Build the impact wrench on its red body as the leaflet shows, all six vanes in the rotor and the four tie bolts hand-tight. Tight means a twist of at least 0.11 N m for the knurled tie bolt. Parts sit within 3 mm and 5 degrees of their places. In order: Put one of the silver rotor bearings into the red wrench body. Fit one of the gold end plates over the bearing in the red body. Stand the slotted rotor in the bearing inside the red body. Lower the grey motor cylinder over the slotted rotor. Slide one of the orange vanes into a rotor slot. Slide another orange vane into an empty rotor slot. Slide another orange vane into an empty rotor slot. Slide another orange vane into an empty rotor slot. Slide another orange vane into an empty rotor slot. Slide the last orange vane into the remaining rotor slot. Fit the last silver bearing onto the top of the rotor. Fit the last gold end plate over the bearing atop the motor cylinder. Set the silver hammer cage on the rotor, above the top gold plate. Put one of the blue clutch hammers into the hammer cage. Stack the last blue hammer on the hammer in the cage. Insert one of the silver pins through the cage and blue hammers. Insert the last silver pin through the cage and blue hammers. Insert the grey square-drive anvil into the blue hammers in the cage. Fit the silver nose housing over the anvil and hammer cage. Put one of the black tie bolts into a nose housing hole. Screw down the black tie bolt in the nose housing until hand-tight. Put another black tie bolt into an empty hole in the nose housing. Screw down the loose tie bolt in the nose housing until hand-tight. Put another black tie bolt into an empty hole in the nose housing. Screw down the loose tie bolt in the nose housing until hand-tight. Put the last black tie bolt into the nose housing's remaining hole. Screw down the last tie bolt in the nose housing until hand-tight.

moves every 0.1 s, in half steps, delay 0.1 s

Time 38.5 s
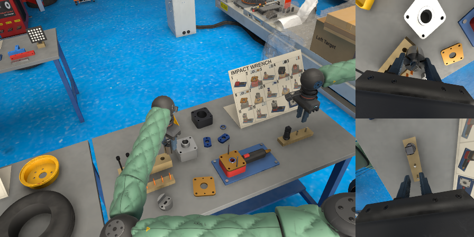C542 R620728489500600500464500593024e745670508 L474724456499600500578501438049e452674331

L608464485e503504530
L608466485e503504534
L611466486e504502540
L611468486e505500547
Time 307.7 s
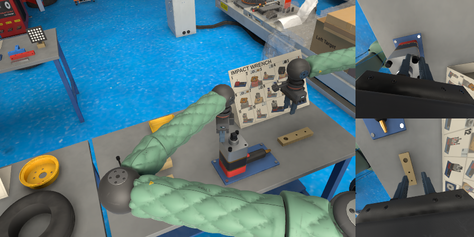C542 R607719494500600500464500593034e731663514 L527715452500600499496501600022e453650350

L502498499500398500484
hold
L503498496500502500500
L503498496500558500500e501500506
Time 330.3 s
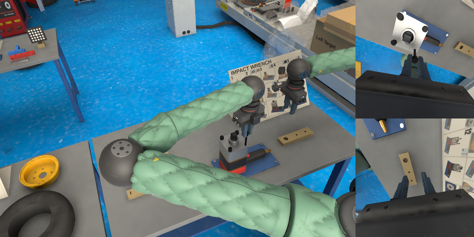C542 R607719494500600500464500593034e731663514 L549702443500600500583500555015e457633358

L501538497500466500500e501516511
L499530498500474500500
L501522497500480500500
L501516497501488502500
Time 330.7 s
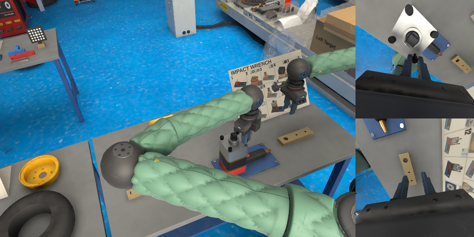C542 R607719494500600500464500593034e731664514 L549711443500600500567500574015e457637359

L501514497
L499508498500514500500
L498502496500534500500
L498500496500564500500
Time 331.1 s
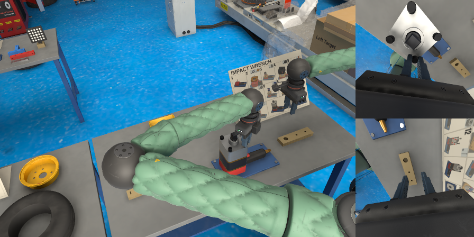C542 R607719494500600500464500593034e731664514 L549714443500600500566500575015e457638360

L498500496500590500500e503506505
L498500496500604500500
L498500496500604500500e503506505
L498500496500608500500
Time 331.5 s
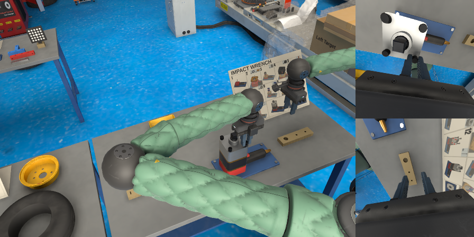C542 R607719494500600500464500593034e731664514 L549714443500600500596500528015e457639360

L498500496498604501500e501506506
L498500496499608503500
L498500496501604502500e503506507
L498500496500606500500
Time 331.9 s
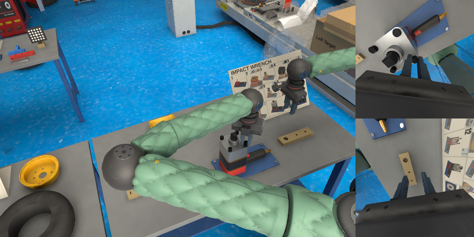C542 R607719494500600500464500593034e731664514 L549714443500600500588500453015e457639360

L498500496500606500500e503504505
L498500496501604502500
L498500496501606502500
L498500496500606500500e503508507
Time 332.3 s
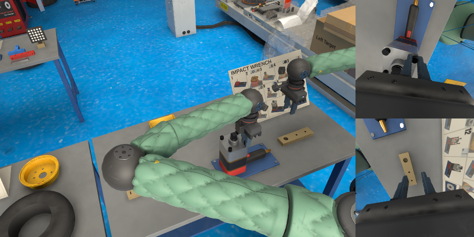C542 R607719494500600500464500593034e731664514 L549714443500600500532500405015e457640360

L498500496501608502500
L498500496501606502500
L498500496499604503500e501504506
L498500496498606501500
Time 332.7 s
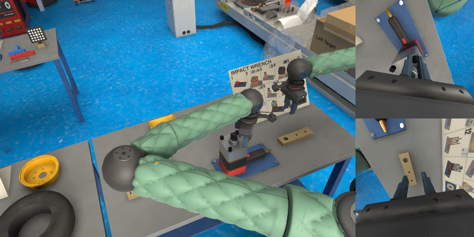C542 R607719494500600500464500593034e731663514 L549714443500600500457500410015e457641359

L500500496500606500500e503504505
L498500496500606500500
L498500496501606502500
L498500496501604502500e499506503
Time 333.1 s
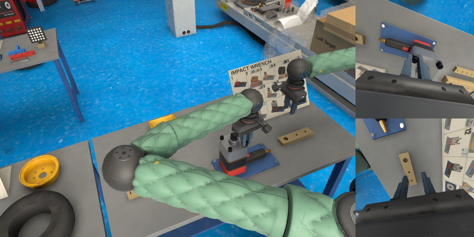C542 R607719494500600500464500593034e731664514 L549714443500600500406500465015e457640360

L498500496498606501500
L498500496498608501500
L498500496501600502500e503506505
L498500496500562500500
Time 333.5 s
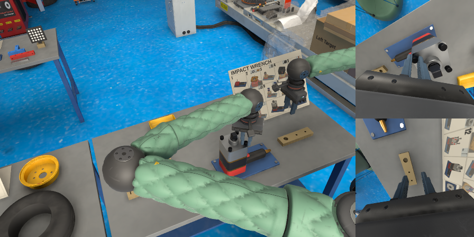C542 R607719494500600500464500593034e731663514 L549714443500600500408500539015e457641360

L498500496500524500500
hold
hold
L498498496500490500515
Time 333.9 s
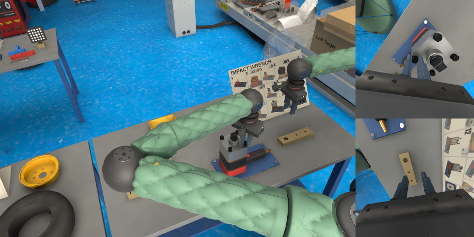C542 R607719494500600500464500593034e731664514 L549714443500600500422500563015e457641360

L498498496500472500507
L498498496500438500500
L498498496500408500500e503500507
L500498496500392500500
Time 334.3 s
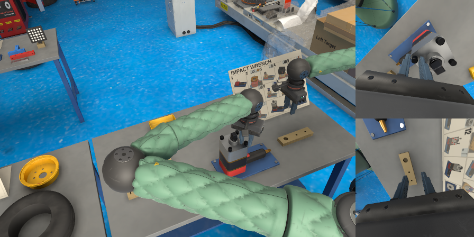C542 R607719494500600500464500593034e731664514 L549714443500600500410500543022e456641359

L501496497500390500500e500500504
L501498497500388500500
L499498498500388500500e503502507
L501500497500388500500
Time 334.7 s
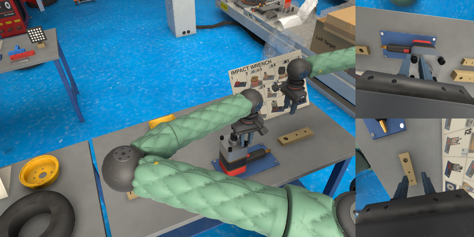C542 R607719494500600500464500593034e731663514 L549714443500600500406500466022e456641360

L501496497500390500500e503498507
L501496497500388500500
L499498498500390500500
L501500497500388500500e500504504
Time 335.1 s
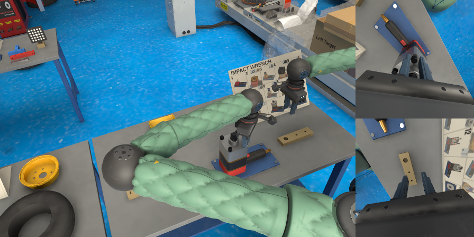C542 R607719494500600500464500593034e731663514 L549714443500600500461500408022e457640360

L501498497500390500500
L501498497500390500500e499500503
L499498498500388500500
L499498498500390500500
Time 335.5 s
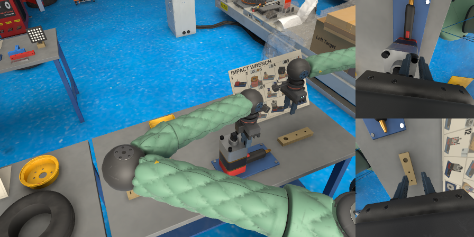C542 R607719494500600500464500593034e731663514 L549714443500600500540500409022e457640360

L501498497500388500500e499502503
L501498497500388500500
L501498497500388500500e499500503
L501498497500390500500
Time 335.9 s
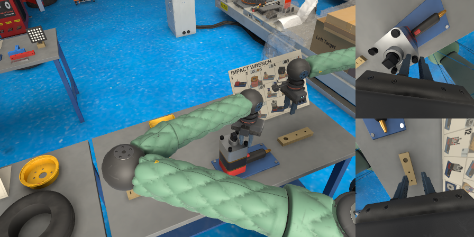C542 R607719494500600500464500593034e731663514 L549714443500600500597500476022e457639360

L499498498500390500500e503498505
L501498497502388499500
L501498497502390499500
L501498497500390500500e500502504
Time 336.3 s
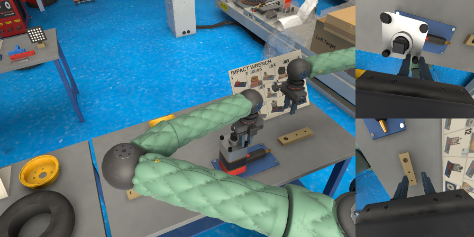C542 R607719494500600500464500593034e731664514 L549714443500600500589500546022e457639360

L499498498500386500500
L499498498500386500500
L501498497500390500497e500504504
L501498497500392500500
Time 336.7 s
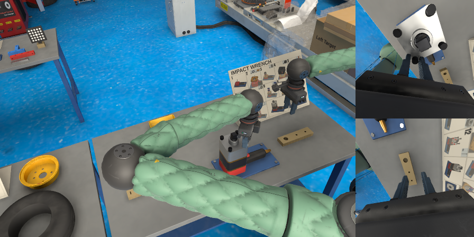C542 R607719494500600500464500593034e731664514 L549715443500600500527500596022e457639360

L501498497500398500485e503498507
hold
L500498496500500500500
L500498496500556500500
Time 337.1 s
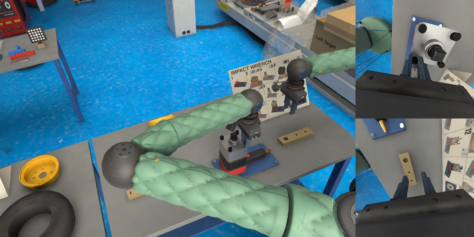C542 R607719494500600500464500593034e731664514 L549715443500600500464500593014e457638360

L500498496500594500500e500510504
L500498496500612500500
L500498496500612500500e499506503
L500498496500614500500
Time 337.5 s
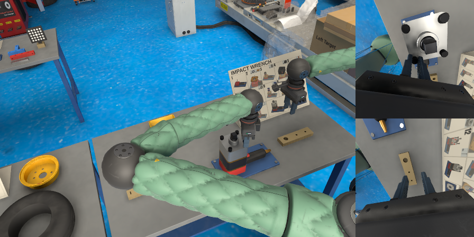C542 R607719494500600500464500593034e731663514 L549715443500600500519500598014e457639360

L500498496500616500500e499508503
L500498496500614500500
L500498496500614500500e499506503
L500498496500612500500
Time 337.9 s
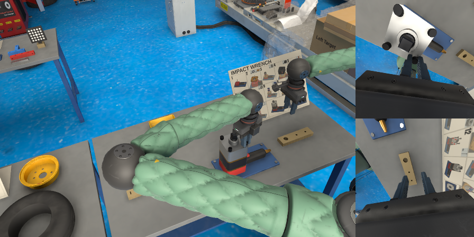C542 R607719494500600500464500593034e731663514 L549715443500600500585500552014e457639360

L499498494500614500500e502504504
L499498494500614500500
L499498494500614500500e503504505
L499498494500612500500
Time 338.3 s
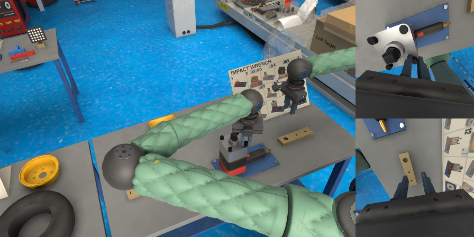C542 R607719494500600500464500593034e731664514 L549715443500600500597500475014e457640360

L497498495500614500500
L497498495500616500500e503506505
L497498495501614502500
L497498495501614502500
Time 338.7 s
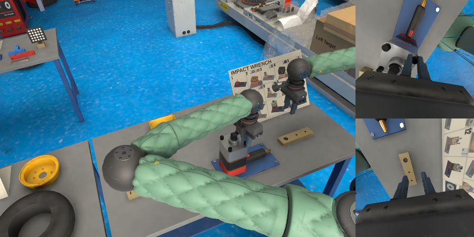C542 R607719494500600500464500593034e731663514 L550715443500600500548500413014e457640360

L497498495500614500500e503506505
L498498496500612500500
L498498496501614502500e500506504
L498498496501616502500
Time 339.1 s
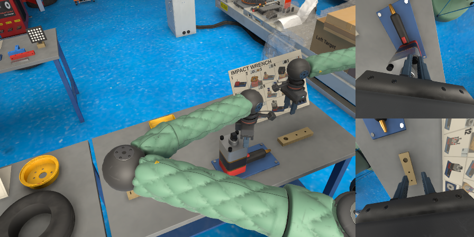C542 R607719494500600500464500593034e731663514 L550715443500600500470500405014e457640360

L498498496501612502500e499502503
L498498496500614500500
L498496496500614500500
L498496496500614500500e503502505
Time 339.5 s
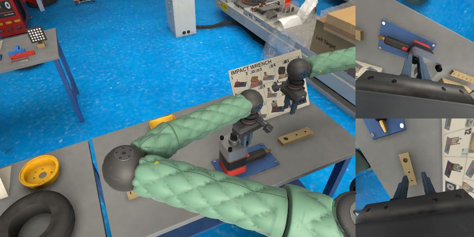C542 R607719494500600500464500593034e731663514 L550715443500600500410500457014e457641360

L498496496500612500500
L498496496501614502500
L498496496501606502500e499508503
L498496496500566500500
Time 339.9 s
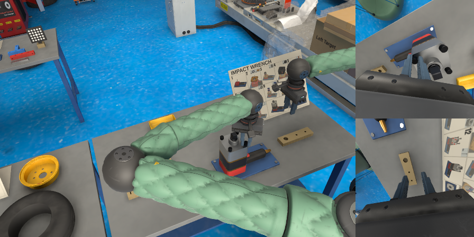C542 R607719494500600500464500593034e731664514 L549715443500600500407500538014e457641360

L499496498500526500500
hold
hold
L500496496500488500515
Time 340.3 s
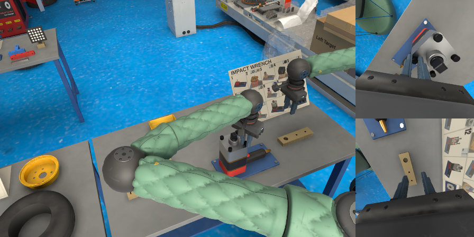C542 R607719494500600500464500593034e731663514 L549715443500600500422500563014e457641360

L500498496500470500508
L498498496500436500500e502498504
L499498498500406500500
L501496497500390500500
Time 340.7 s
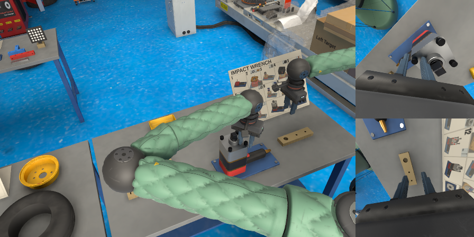C542 R607719494500600500464500593034e731664514 L549715443500600500410500544024e457641360

L501498497500390500500e500506504
L501498497500390500500
L501498497500388500500e503498507
L501498497500390500500
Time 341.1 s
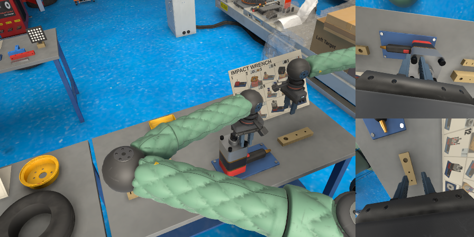C542 R607719494500600500464500593034e731663514 L549715443500600500406500465022e456641360

L499496498500390500500
L499496498500388500500e503502505
L499498498500386500500
L501498497501388502500e501500506
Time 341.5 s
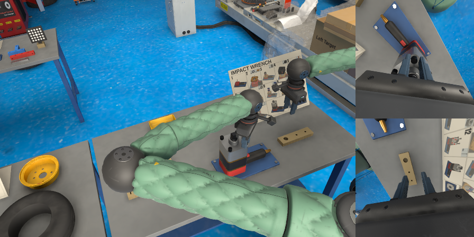C542 R607719494500600500464500593034e731664514 L549715443500600500461500408022e457641359

L501498497500390500500
L501496497500390500500e503500507
L501498497500388500500
L501496497500390500500e503502507
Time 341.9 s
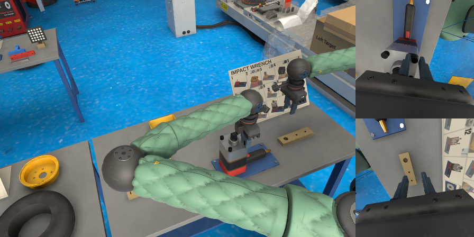C542 R607719494500600500464500593034e731664514 L549715443500600500540500409022e457640360

L501498497500388500500
L501498497500388500500e500502504
L499498498500390500500
L499496498502390499500e501500502
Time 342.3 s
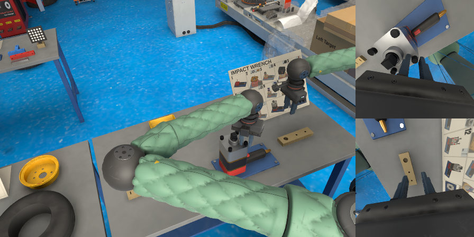C542 R607719494500600500464500593034e731664514 L549715443500600500594500467022e457640360

L501498497502388499500
L501498497500388500500e500504504
L501498497500388500500
L499498498500388500500e499500503
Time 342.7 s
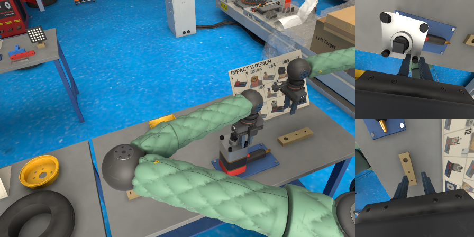C542 R607719494500600500464500593034e731663514 L549715443500600500589500546022e457639360

L501498497500390500500
L501496497500390500500e499500503
L501498497502390499496
L499498498502390499500e501500502
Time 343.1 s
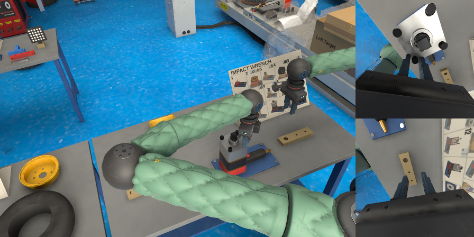C542 R607719494500600500464500593034e731663514 L549715443500600500528500596022e457639360

L499498498500398500484
L501496497500444500500
L501496497500502500500
L501496497500558500500
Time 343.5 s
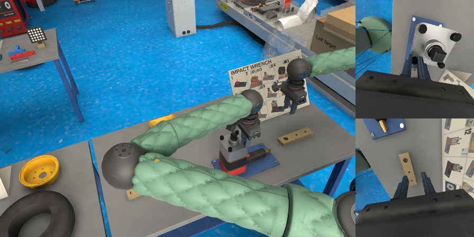C542 R607719494500600500464500593034e731663514 L549715443500600500464500593015e457638360

L501496497500592500500e499504503
L501496497500608500500
L500496496500612500500e503504505
L500496496500610500500
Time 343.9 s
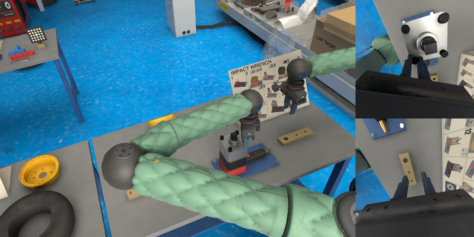C542 R607719494500600500464500593034e731663514 L549715443500600500521500598015e457639360

L500496496500612500500e503502505
L500496496500612500500
L500496496500612500500
L499496494500612500500e503506505
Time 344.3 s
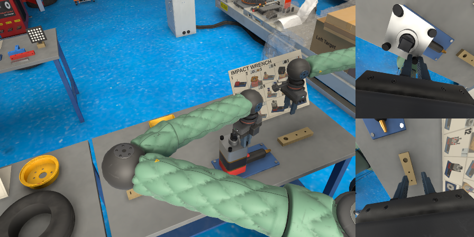C542 R607719494500600500464500593034e731664514 L549715443500600500585500552015e457639360

L499496494500614500500
L499496494500610500500
L499496494500610500500e499506503
L499496494501610502500
